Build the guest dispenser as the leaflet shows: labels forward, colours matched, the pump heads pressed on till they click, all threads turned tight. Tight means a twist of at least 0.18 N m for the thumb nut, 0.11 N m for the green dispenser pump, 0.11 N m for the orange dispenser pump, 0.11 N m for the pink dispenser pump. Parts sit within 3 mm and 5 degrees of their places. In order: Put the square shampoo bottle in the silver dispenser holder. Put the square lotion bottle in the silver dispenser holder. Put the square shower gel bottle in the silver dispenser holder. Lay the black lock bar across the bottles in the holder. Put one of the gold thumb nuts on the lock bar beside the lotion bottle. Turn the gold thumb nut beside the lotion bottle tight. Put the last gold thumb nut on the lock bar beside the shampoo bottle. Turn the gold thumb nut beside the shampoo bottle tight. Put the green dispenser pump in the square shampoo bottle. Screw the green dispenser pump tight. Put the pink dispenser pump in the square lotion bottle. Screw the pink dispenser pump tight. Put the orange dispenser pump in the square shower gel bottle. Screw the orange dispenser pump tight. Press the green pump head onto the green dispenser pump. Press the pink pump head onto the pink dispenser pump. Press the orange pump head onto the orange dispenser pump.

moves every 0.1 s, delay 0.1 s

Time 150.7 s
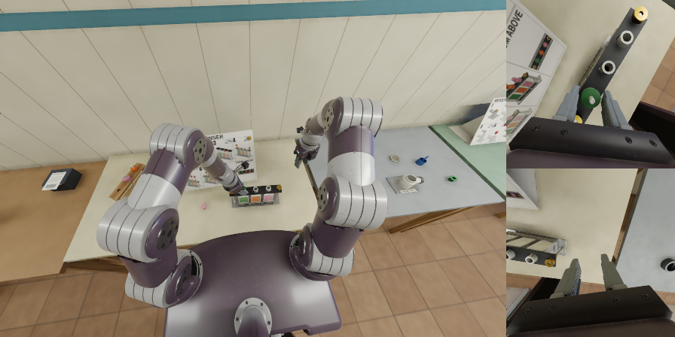C556 R560664370500600499589501546038e553557322 L491682350531594516546500411042e466565313

Re500498504 L498501498493492512500e513496510
L499501499493489511500
L498501499493486511500
L498502498493485510500
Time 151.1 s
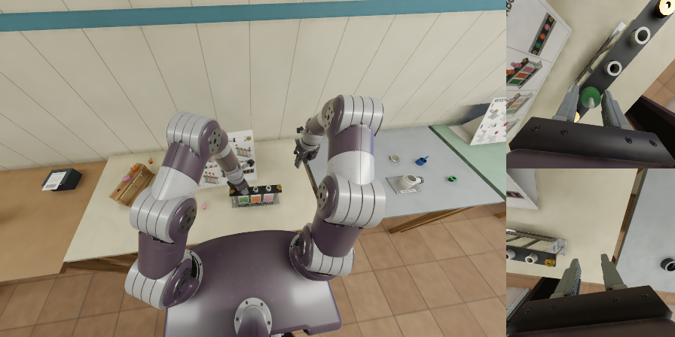C556 R560664370500600499589501546038e553556323 L491683349511599507560499420042e475563318

L497500499494485509500
L497499499496484506500
L498500498499485502500
L499500498500491500500
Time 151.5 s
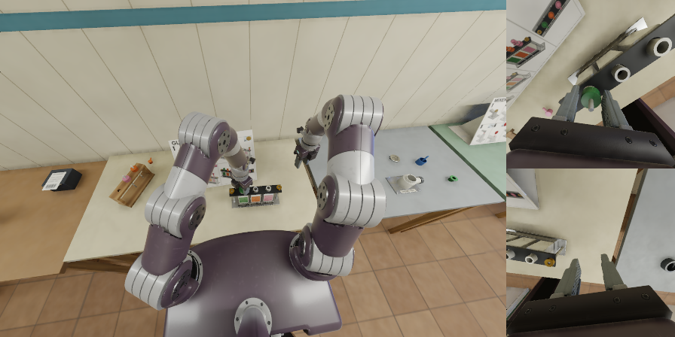C556 R560664370500600499589501546038e553556322 L490683349500600500576500435042e478564318

L499499499
hold
hold
L500499499500498500500
